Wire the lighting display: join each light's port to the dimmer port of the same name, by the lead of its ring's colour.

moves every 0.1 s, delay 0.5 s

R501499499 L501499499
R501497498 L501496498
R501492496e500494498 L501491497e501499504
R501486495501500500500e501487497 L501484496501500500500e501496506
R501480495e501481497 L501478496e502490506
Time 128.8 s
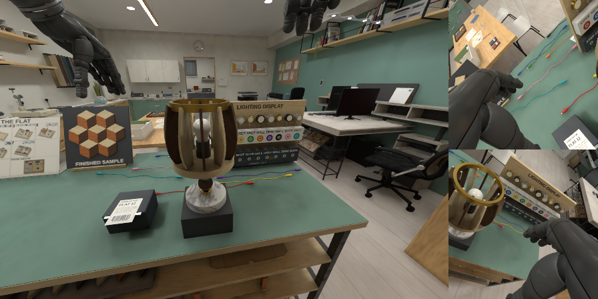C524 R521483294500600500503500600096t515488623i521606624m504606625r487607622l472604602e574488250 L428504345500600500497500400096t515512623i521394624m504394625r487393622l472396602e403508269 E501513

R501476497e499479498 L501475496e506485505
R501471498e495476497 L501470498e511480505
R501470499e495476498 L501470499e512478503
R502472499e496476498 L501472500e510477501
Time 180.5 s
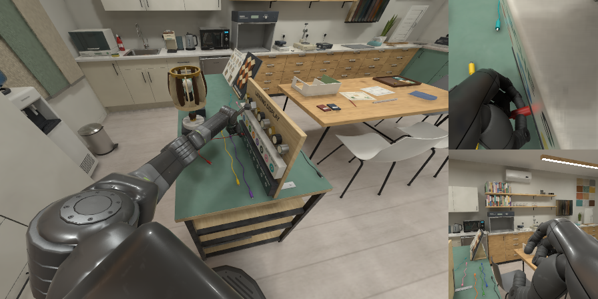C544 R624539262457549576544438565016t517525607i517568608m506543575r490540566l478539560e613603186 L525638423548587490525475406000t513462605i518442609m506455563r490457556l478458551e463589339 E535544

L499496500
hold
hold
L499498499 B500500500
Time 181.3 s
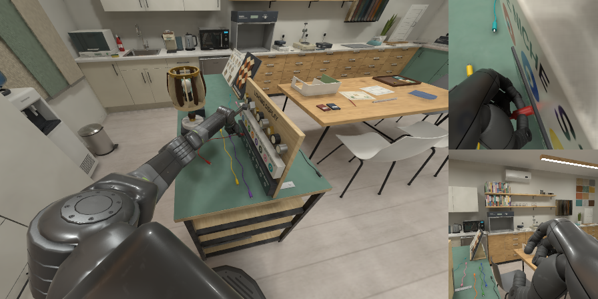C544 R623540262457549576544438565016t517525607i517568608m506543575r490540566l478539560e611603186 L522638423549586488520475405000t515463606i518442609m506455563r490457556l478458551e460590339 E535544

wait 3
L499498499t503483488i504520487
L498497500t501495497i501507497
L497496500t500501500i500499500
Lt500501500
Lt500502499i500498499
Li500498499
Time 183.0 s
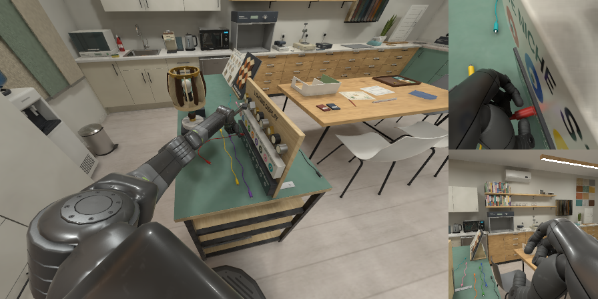C544 R623540262457549576544438565016t517525607i517568608m506543575r490540566l478539560e612603187 L522638424549586488520475405014t516473607i517432608m506456567r490459559l478459553e460590339 E535544

L498496499501501499500
L494486498502505499500
L487477496503509500500r500500501l501501501
L474472488504514500500
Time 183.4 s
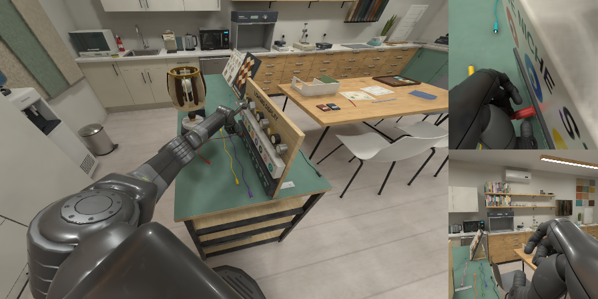C544 R623540262457549576544438565016t517525607i517568608m506543575r490540566l478539560e612603187 L522638424549586488520475405015t517474607i517432607m506456573r490459564l478460558e460590339 E535544

L463476477504517499500
L454486467505519499500
L454495461505520499500
L455501458505520498500
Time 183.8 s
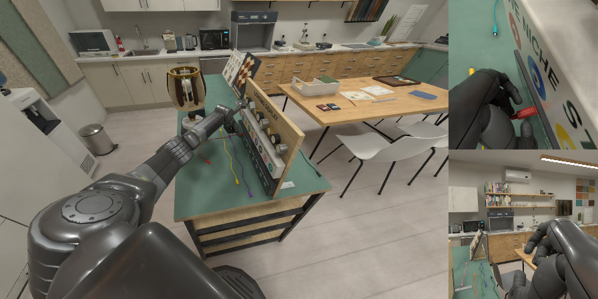C544 R623540262457549576544438565016t517525607i517568608m506543575r490540566l478539560e611603187 L520633423549586487515478404015t517474607i517431607m506456574r490460566l478461559e455590339 E535544

L456503457504520498500e436493473
L457505457504520497500
L457505458504520497500
L457507457504520497500
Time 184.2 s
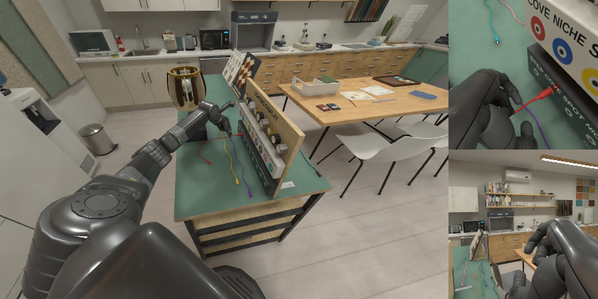C544 R623540262457549576544438565016t517525607i517568608m506543575r490540566l478539560e612603187 L505628412545587482491484402015t517474607i517431607m506456574r490460566l479461560e433592334 E535544

L459510459504520497500
L467520466504520496500
L476530475503519496500
L489532489502515497500
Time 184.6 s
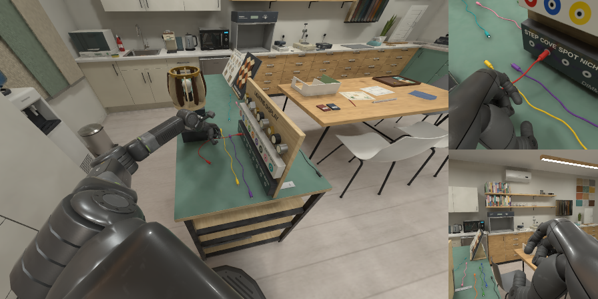C544 R623539262457549576544438565016t517525607i517568608m506543575r490540566l478539560e612603187 L488629395542587476465491407015t517474607i517431607m506456574r490460566l479461560e409588323 E535544

L500527500501511498500
L504515504501506499500
L503506502
hold
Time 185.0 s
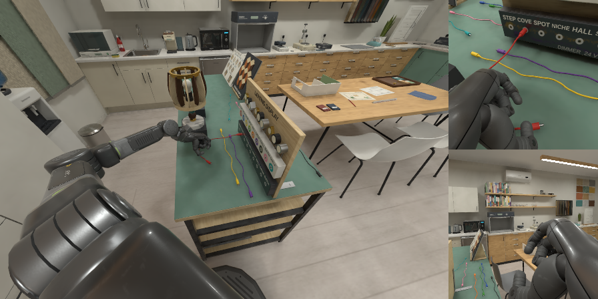C544 R623539262457549576544438565016t517525607i517568608m506543575r490540566l478539560e612603187 L474637382539587470442498419015t517474607i517431607m506456574r490460566l479461560e397583314 E535544

hold
L504505501
L507512503
L509519504499499500500
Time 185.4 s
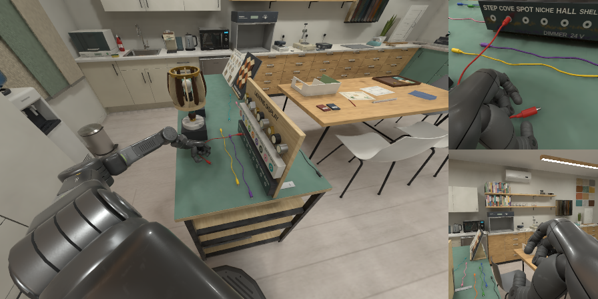C544 R623539262457549576544438565016t517525607i517568608m506543575r490540566l478539560e612603187 L474644381538587468434501425015t517474607i517431607m506456574r490460566l479461560e401590314 E535544

L509520505
L506518503
L503513501
L500507500
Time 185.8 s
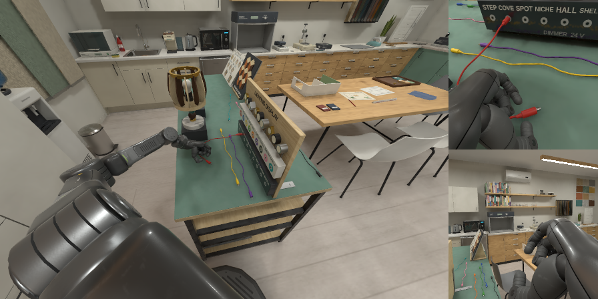C544 R623539262457549576544438565016t517525607i517568608m506543575r490540566l478539560e612603187 L476646382538587468434501425015t517474607i517431607m506456574r490460566l479461560e403592315 E535544

L500502500
hold
Lt499501500
hold
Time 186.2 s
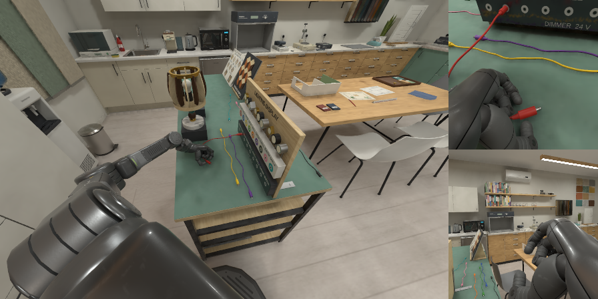C544 R623539262457549576544438565016t517525607i517568608m506543575r490540566l478539560e612603187 L478653383538586467435500424015t517474607i517431607m506456574r490460566l479461560e407597315 E535544

Lt499495500i500505500
Lt500495500
hold
Li501505500
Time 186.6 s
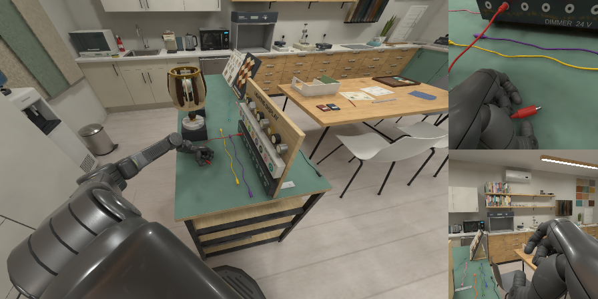C544 R623539262457549576544438565016t517525607i517568608m506543575r490540566l478539560e612603187 L478653384538586467435500424015t518474606i517432607m506456574r490460566l479461560e407597315 E535544

hold
Lt499499500i500504500
Lt499498500i500504500
Lt499497500i500504500
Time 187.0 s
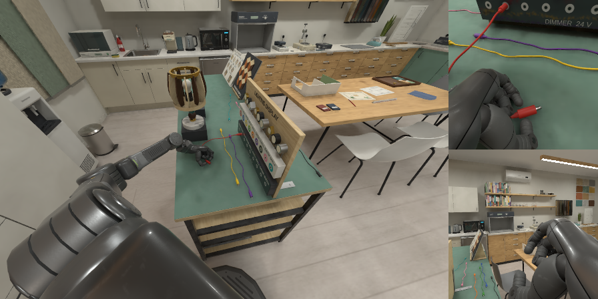C544 R623539262457549576544438565016t517525607i517568608m506543575r490540566l478539560e612603187 L478653384538587467435500424009t518470606i518436607m506456574r490460566l479461560e407597315 E535544

Lt499496500i500504500
Lt499498500i500502500
Lt501491496i502509496m500500498r500500499l500500499
Lt502481490i504517489m500500497r500500497l501500497
